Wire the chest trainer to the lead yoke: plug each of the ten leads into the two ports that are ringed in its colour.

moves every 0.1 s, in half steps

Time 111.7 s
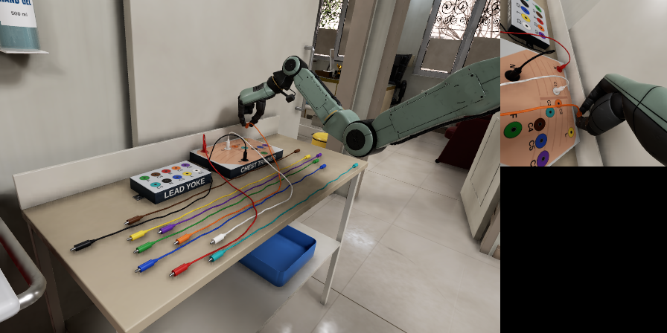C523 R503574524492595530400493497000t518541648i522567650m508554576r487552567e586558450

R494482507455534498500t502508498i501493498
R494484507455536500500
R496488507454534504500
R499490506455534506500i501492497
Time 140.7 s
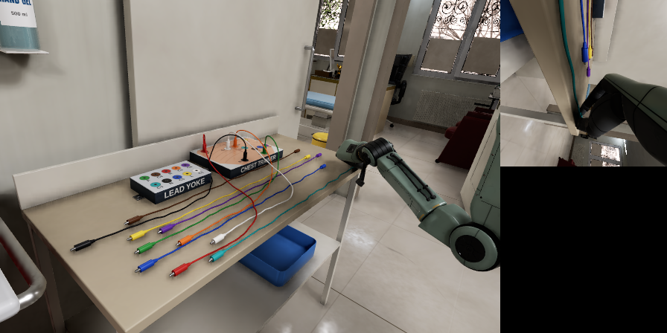C523 R608603513555556562431489572001t518539648i522565650m508552581r487548573e635592382

Rm500500496r500501497
R500504498t502510497i503485495r500501497
R500498498t502514496i503482493m500501498
R498488500r500501498
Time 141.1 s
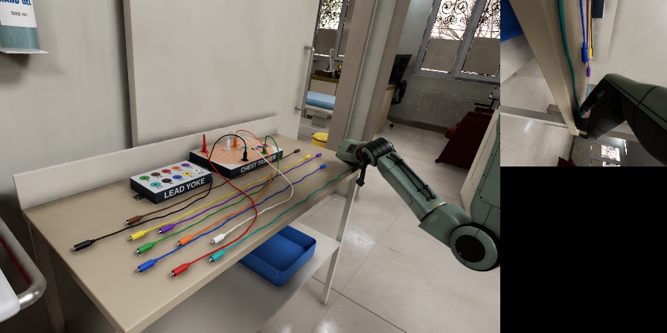C523 R608602513555557561431489572001t518539648i522564650m508553577r487550569e635592382

R492472500496500501500i503483494m500502498r500502498
R485458501493498505500t502509498i502489497
R460442505487498511500t502508498i502490497
R432428509477496519500t502507499i501491497
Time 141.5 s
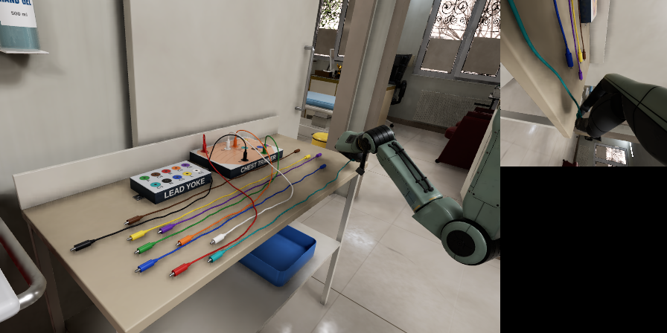C523 R606596513553560560431490572002t518538648i523564651m508554575r487551567e632592389

R413430513470494524500t502509498i501490496
R405440513468494525500t502511497i502488496
R400450514465494527500t502514496i502487495
R398456514463494528500t502516495i502485494
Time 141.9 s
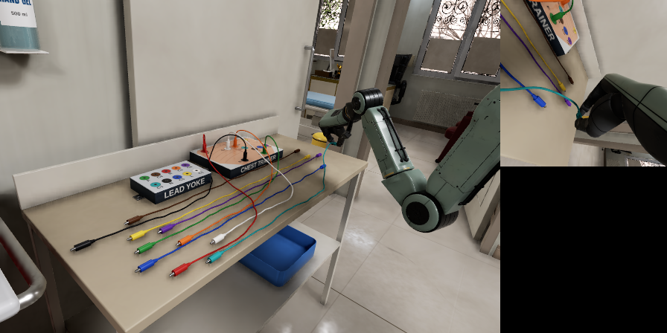C523 R586582515538580546429493570002t519538649i522564651m508554575r487551567e619588414

R398462516463494528500t503517495i503483493
R394466517462494530500t503517495
R391470518460494530500
R391474518460496530500
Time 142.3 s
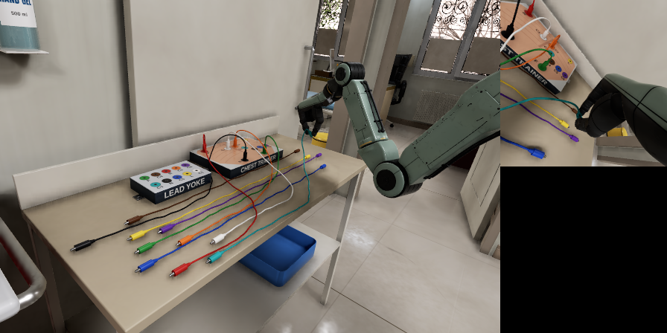C523 R561575517518596522427497569002t518538648i523564650m508554575r487551567e606577436

R391480518460496530500
R389486518460496532500
R393494519460498530500
R397502518463498528500
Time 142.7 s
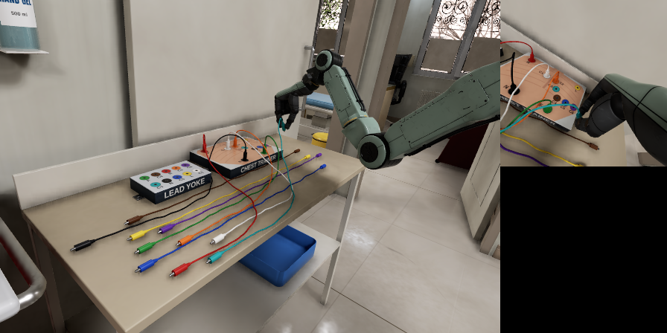C523 R536571520496600492425503566002t518538648i523564650m508554575r487551567e597564450

R406512515465498527500
R419526514468500525500
R429536513470502524500
R440542511475502521500
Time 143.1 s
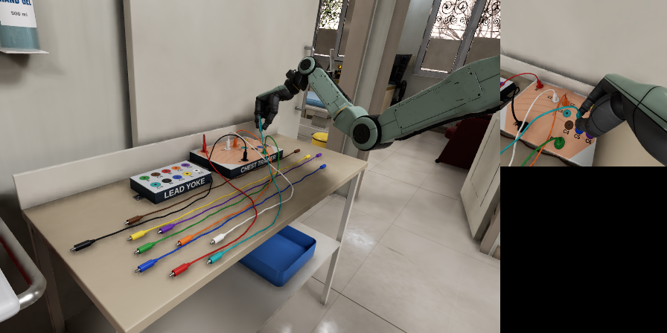C523 R516574522480592466423507563002t518538648i523564650m508554575r487551567e593554458

R459546509482502516500
R476544507487502511500
R487536503492502506500
R495524503497502503500
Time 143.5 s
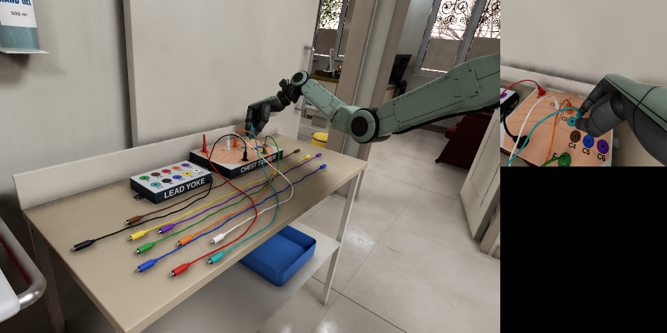C523 R507584523471583453422508562002t518538648i523564650m508554575r487551567e592551460

R498512502t503514496i502485495
R500504500t503509498i501490497
Rt503507498i501492497
hold
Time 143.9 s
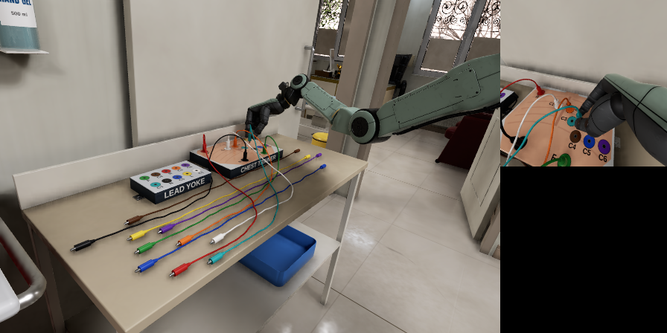C523 R507585523470583453423508563002t519538649i522564651m508554575r487551567e592551460

Rt502508498
R495502495501502504500
R489502487504502509500
R486506482
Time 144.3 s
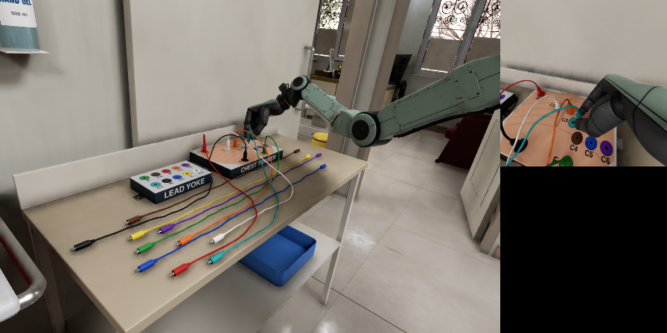C523 R505585522467583455423504564003t519537648i522564650m508554575r487551567e593554458

R486510482502500502500
R488510489
R495506495
R498500498
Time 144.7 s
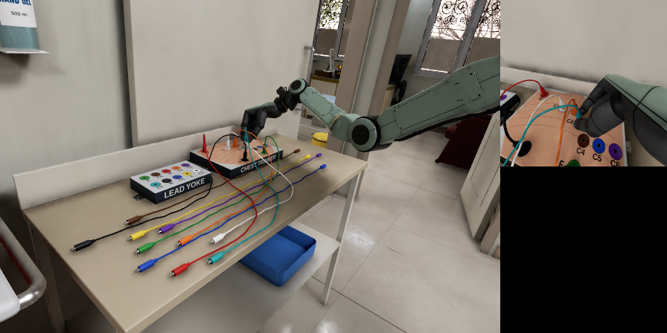C523 R503587519466583455423503564003t519537648i522564650m508554575r487551567e592556456

R498500498
R500502498
R500504498
R500506500
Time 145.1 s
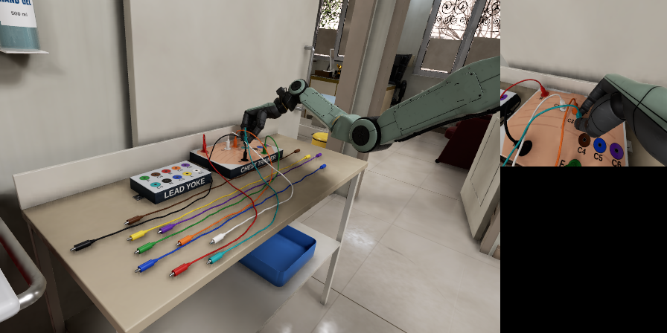C523 R503588519466583455423503564003t519537648i522564650m508554575r487551567e592556456

R500506500
R500508500
R500510500
R500508500
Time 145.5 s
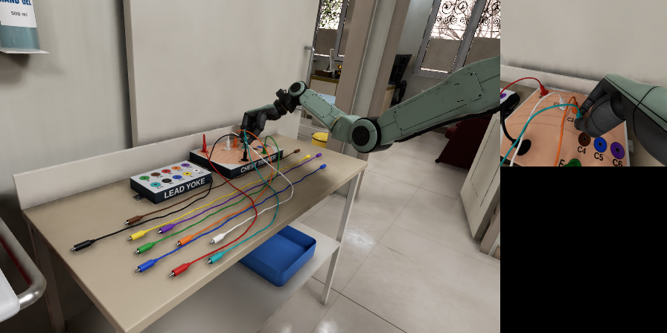C523 R503589519466583455423503564003t520537648i522564650m508554575r487551567e592556456

Rt500509498i501491497m500500501
Rt500511498i502489497
Rt500512497i502488496
Rt501514496i503486494
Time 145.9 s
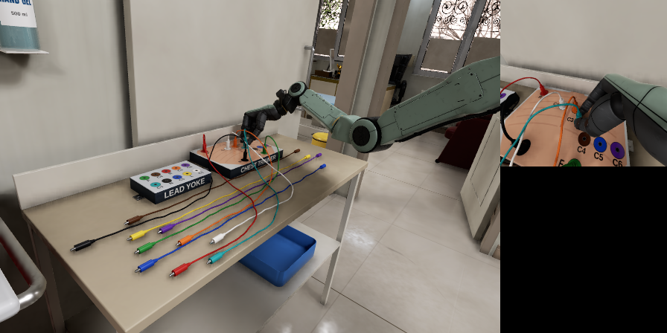C523 R503589519466583455423503564002t520538649i522564651m508554576r487551567e592556456

R500506500t501518494i503482492
R500508500t502521493i503479491
R500510500
R500512500
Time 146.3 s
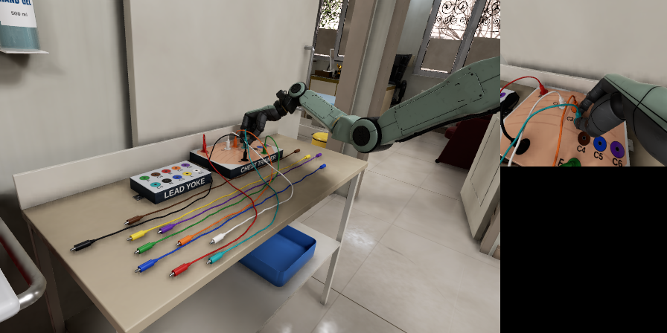C523 R503590519466583455423503564001t519539648i528563651m508555576r487551567e592556456

R498512500t502519494
hold
hold
R497510497t504519494m500500499
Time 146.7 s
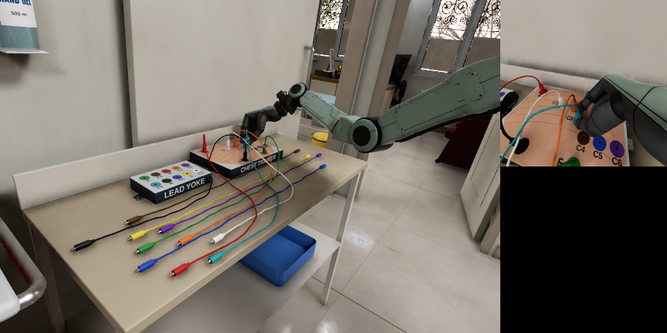C523 R503591519466582455423503564000t518539648i529562650m508555576r487551567e592556456

R497512497
R497514497
R497516497t506519494i498479491
hold
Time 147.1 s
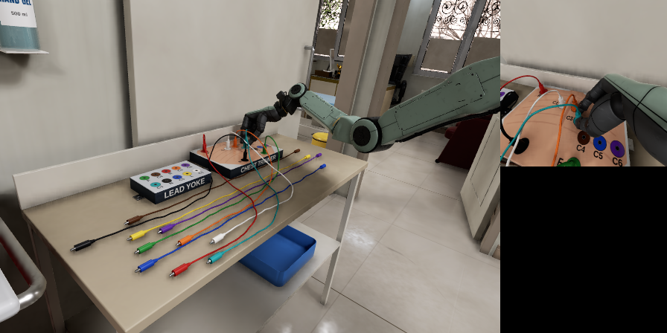C523 R503591519465582455423502564000t519539648i526563651m508554575r487551567e592556456

hold
Ri504481492
hold
hold
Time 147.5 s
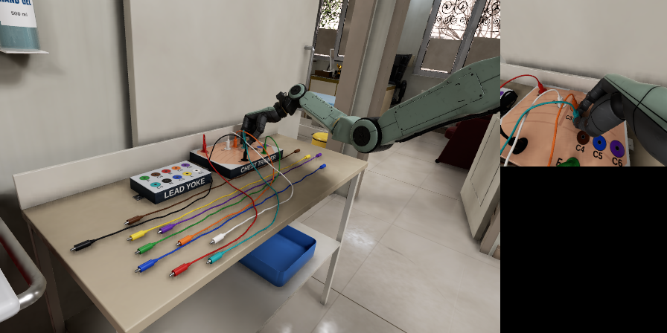C523 R503592519466583455423503564000t522539648i527562651m508554575r487551567e593557456

R497508493t502519494i496480491
R498510489t503519494i494480490
hold
Rt507518495i501481492
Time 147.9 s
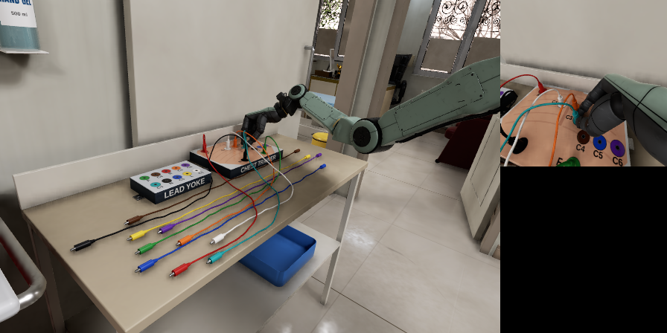C523 R503592519465583456423502564000t519541648i525561650m508554575r487551567e593557455

hold
Rt502514495i502485493
Rt501506498i502492497m500499501r500500501
Rt501501500i501497499m500499503r500499502
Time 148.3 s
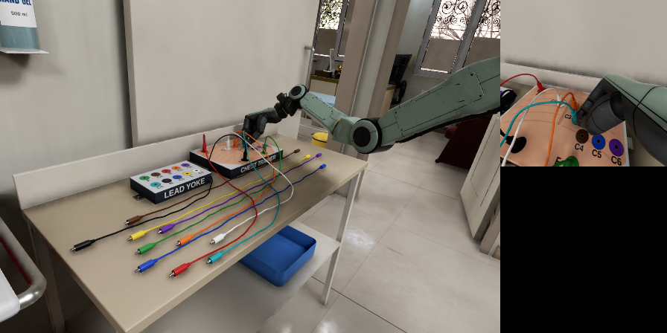C523 R504592520465583456423502564000t519545647i523558649m508554575r487551567e593557455

Rt501499500i500498499m500499505r500499504
Rm500499505r500499504
R496506491t501500500i500498499m500499504r500499504
R500496492502500500500t501498501i499503501m500500504r500499504
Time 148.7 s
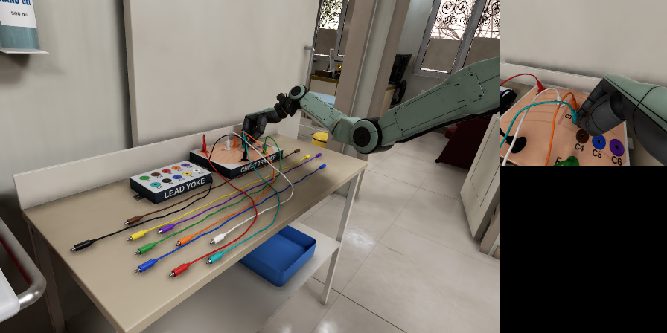C523 R504592519465583455423502564000t519543647i523559649m508553581r487550572e593557455

R504486493502500502500t501494501i498512501m500500506r500499505
R504484493502498502500t501493501i498516500m499500507r500499506
R503488497502498502500t500494501i498514500
R502494500i499508500
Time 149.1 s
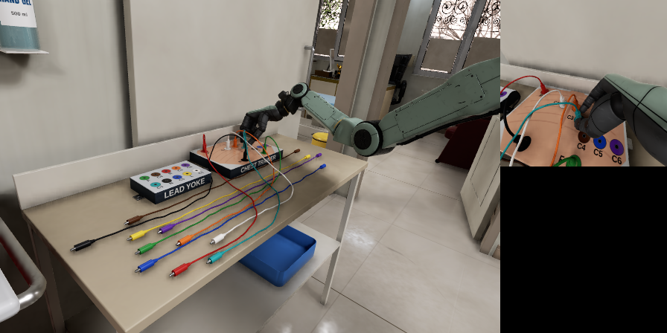C523 R504590518464583457423500564008t519536648i521575650m508552589r487549579e594558454

hold
R502500502
hold
R500500500
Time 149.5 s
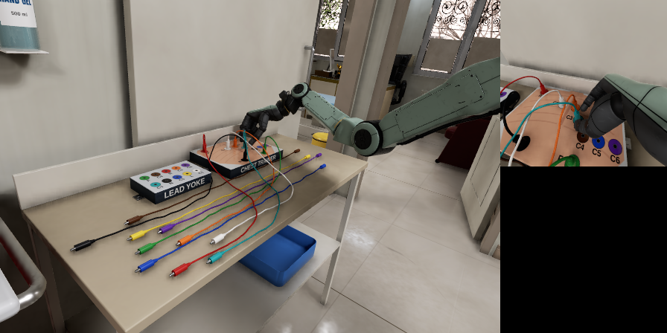C523 R505589519464583456423500564011t519535649i521577650m508553590r487549579e594558454

hold
R498500498
hold
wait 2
R497500497
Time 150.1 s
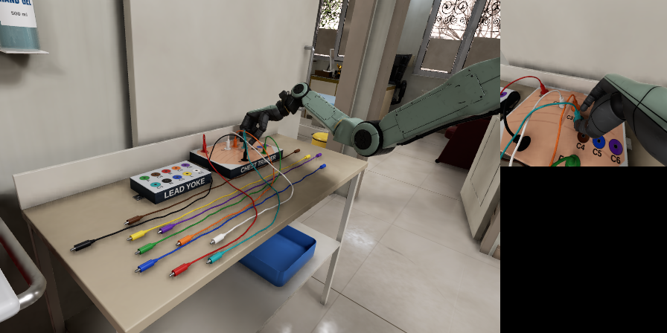C523 R504589518464583456423500564011t519535649i521577650m508553590r487549579e594558454

R495500493
R496500491
R495500495
R498500498
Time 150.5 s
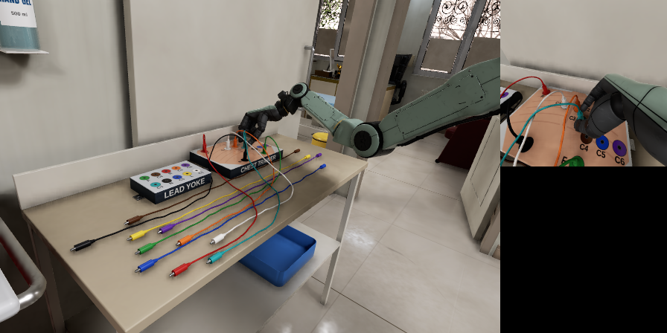C523 R503589517464583457423500564011t519535649i521577650m508553590r487549579e593559453

hold
R500500500
hold
Rt500503500i500499500
Rt500506500i500496500
Rt500506500
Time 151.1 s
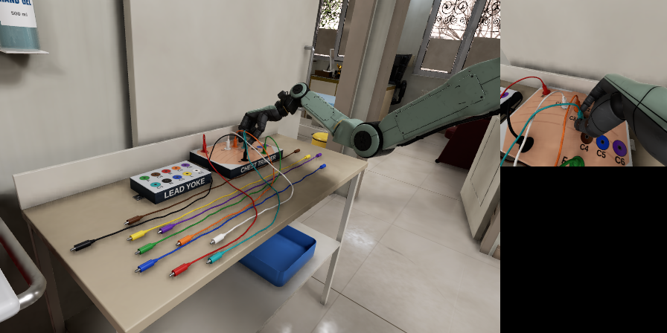C523 R503589517464583456423500564009t519536649i521577650m508553590r487549579e593559453

Rt500505500i500496500
Rt500505500i500496500
Rt500499500i500496501
Ri500496500
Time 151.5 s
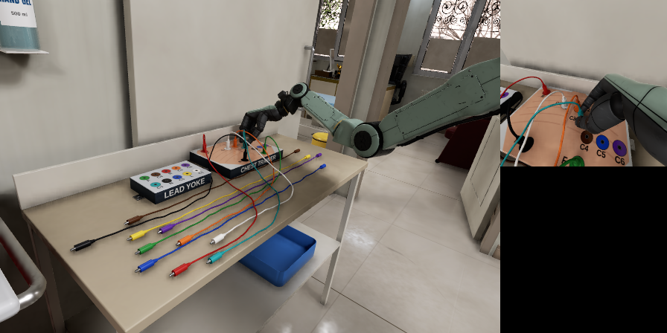C523 R503589517464583456423500564001t519542649i521572651m507553589r487549579e593559453

Rt501508498i501494498
Rt502524492i503481492m501500497r500500497
Rt504536485i506470485m501500496r500500496
Rt505537483i507467483
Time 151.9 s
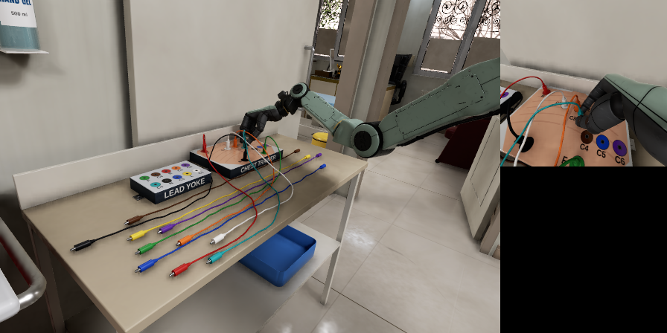C523 R503589517464583456423500564000t519543649i522569650m508553588r487549578e594559453

Ri507466482m500500496r500500497
Rm500500496r500500497
Rt504530488i506472487m500500496r500500497
Rt503523491i504479491m500500496r500501497
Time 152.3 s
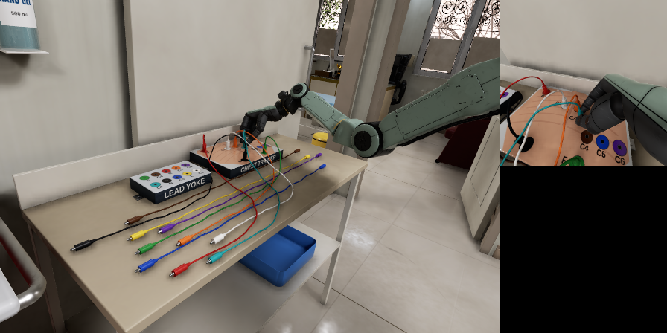C523 R503589517464583456423500564000t519544648i522569650m508553582r487549573e594559453

R500502500t502517494i503485494m500500496r500501497
R500504500m500500496r500501497
Rm500500497r500501497
Rt502520493i503480492m500501497
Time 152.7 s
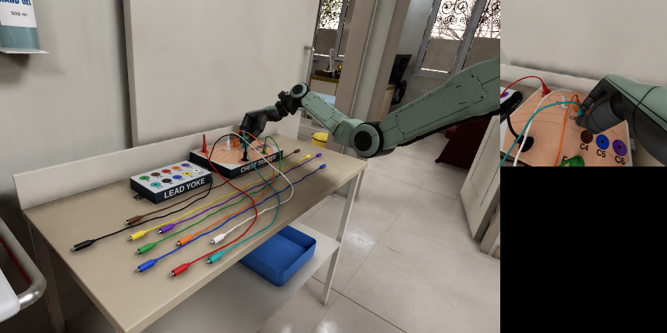C523 R503590517464583456423500564000t520544648i522570650m508553577r487550569e594559453

Rt502523491i503476490r500501498
Rt503527489i504473488r499501499
R500504500t504532486i506468485
R502508500t505535484i507465483
R502512498
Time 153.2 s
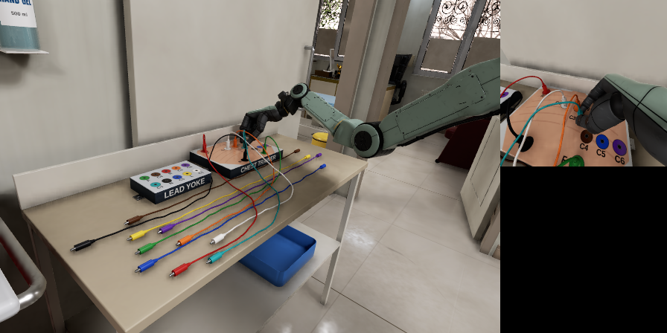C523 R504590517464583457423500564000t520545648i523569650m508554575r486551567e594559453

R502516498
R502520498
hold
hold
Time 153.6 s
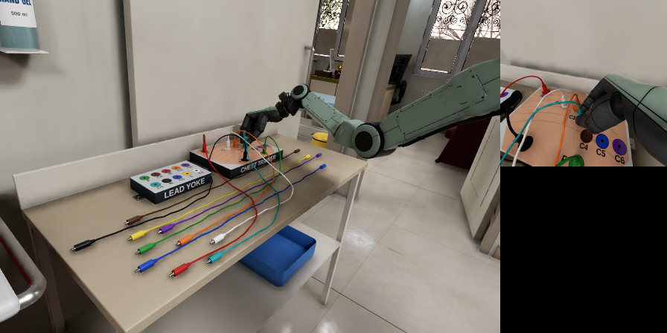C523 R504590517463582457423499564000t520545648i522569650m508554575r486551567e594560453

R500520498
R499522496
R499522494
R499524494
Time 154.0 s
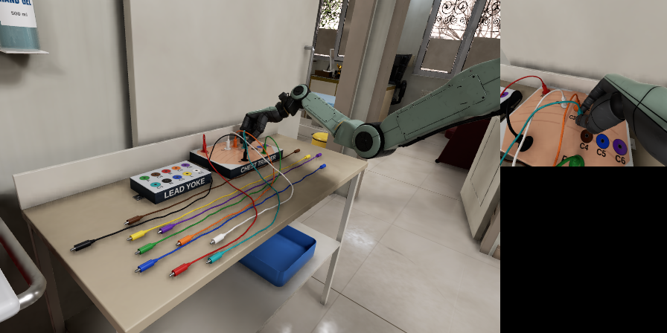C523 R504590517463582457423499564000t520545648i522569650m508554575r486551567e594560453

R501524496
R505526497t504536483i506466483
R504526499
R504522501
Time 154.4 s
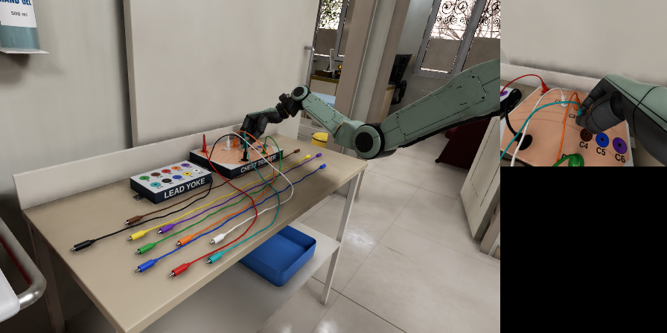C523 R504591517463582457423499564000t520545648i523569650m508554575r486551567e594560453

R504516501
R502516500
R500516498
R501518496
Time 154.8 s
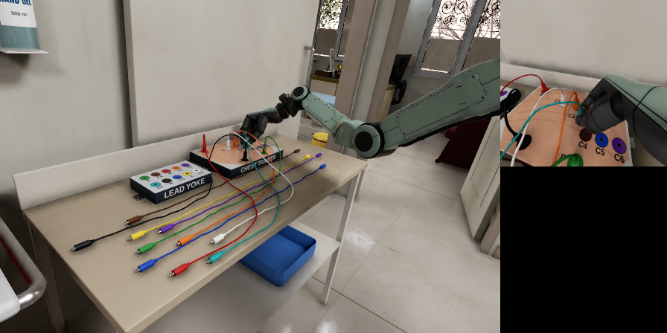C523 R504591517463582457423499564000t520545648i523569650m508554575r486551567e594560453

hold
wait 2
R503516497
R501518494
R499520494
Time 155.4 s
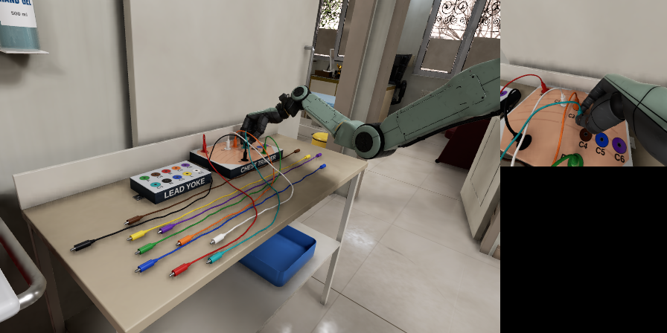C523 R504591517463582457423499564000t520545648i523570650m508554575r486551567e594560453

hold
R501520494
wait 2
R501510496t502519493i502482493
R501502496t500499500i500499500
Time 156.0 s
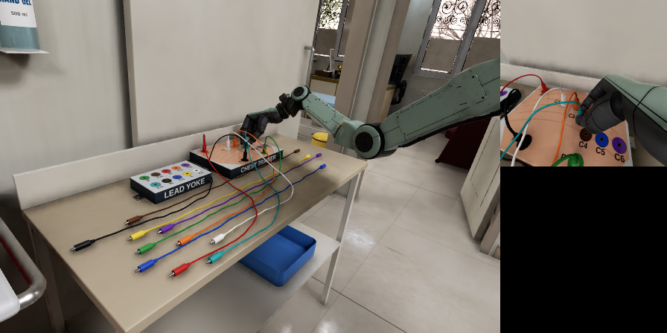C523 R504591517463582457423499564000t520545648i522570650m508554575r486551567e594560453

R501502496500500498500i501500500
Ri501500500
R504496499t501500500
R505488503t501499500i500500499
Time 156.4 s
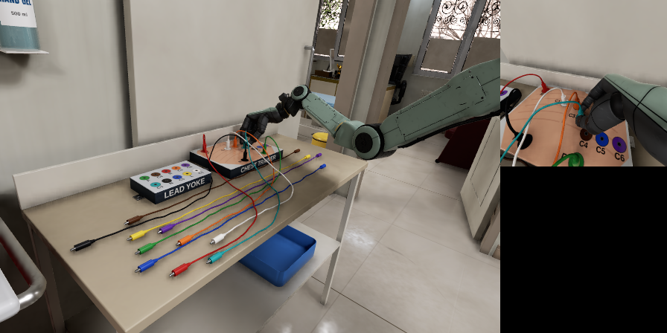C523 R504591517464583457423500564001t520544648i523574651m508554575r486551567e594560453

R510480510502500498500t500496500i499502499
R517470514505500497500i499502499
R530456519512500492500t500496500m500500501r500499501
R544448522520500484500t500497500i499500500m500499507r500498506
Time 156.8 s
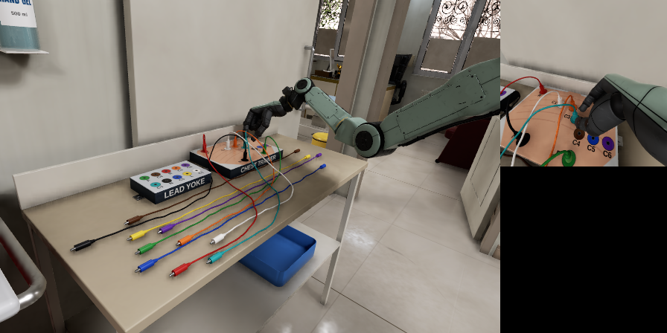C523 R509584520466586461423499564006t520540648i522575650m508554576r486551568e595559454

R553452518532502475500r501497508
R558462513542502469500m500500506r501498508
R558474505547502466500t500499500r500500506
R555486502547502464500m499500503
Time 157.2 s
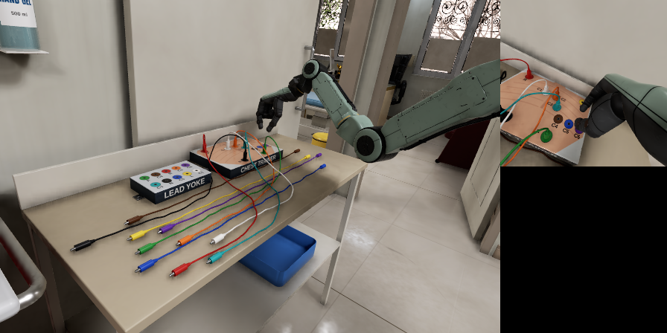C523 R522576525486598489424496565007t520538648i521575650m509553583r487548577e595563450

R551498499545504463500r500500502
R549506501545504463500m500500503
R547514501547504464500m500500503r500500501
R545522500548504462500
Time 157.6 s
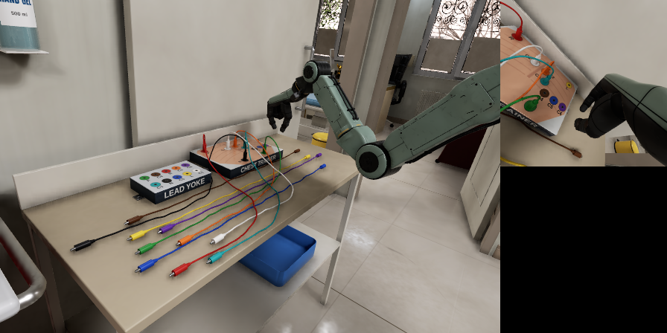C523 R535577527512596524425493566008t520537648i521575650m508553587r486548579e595571439

R545532502548504462500m500500502
R544544504545506463500m500500502
R541560509545506463500
R538570515543506465500
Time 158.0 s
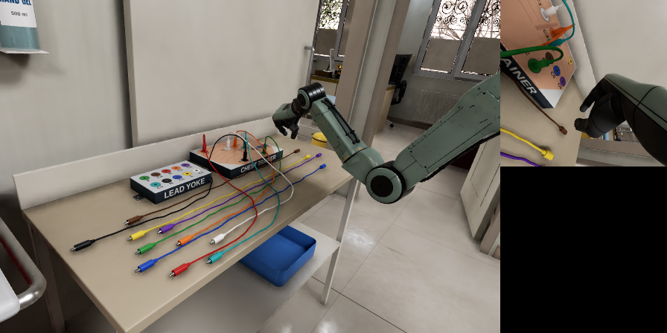C523 R544583529535579550426491566007t520537648i521575650m508553589r486549580e600580424

R527564515532504475500
R516550512520502484500
R510536509512500491500
R505524505508500494500
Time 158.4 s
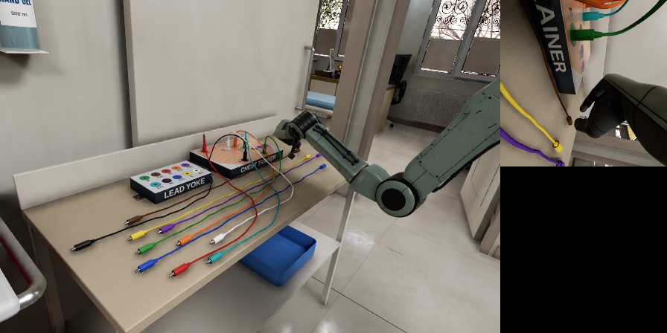C523 R551595532549560563426490567007t520537648i521575650m508553589r486549580e604584418

R503514503
hold
hold
hold
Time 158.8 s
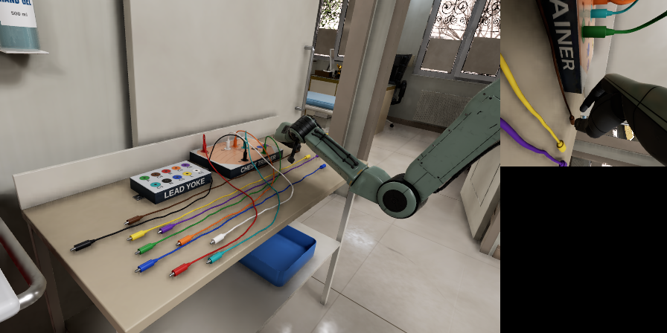C523 R551597533550557565426490567007t520537648i521575650m508553589r486549580e605584418

R508510510
R515522522502500500500
R517524524
R514520520
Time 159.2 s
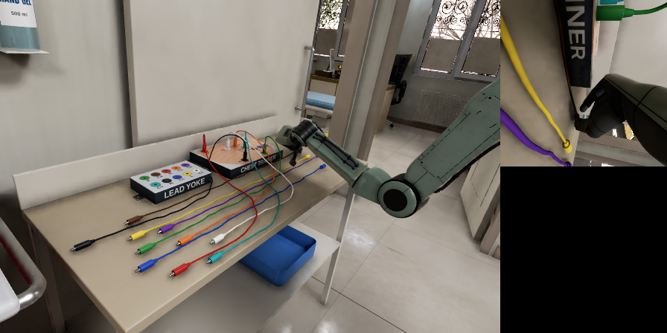C523 R554601537550557565426489567007t520537648i521575650m508553589r486549580e606584418

R509516512
R506510508
R503506503t501499501
hold
hold
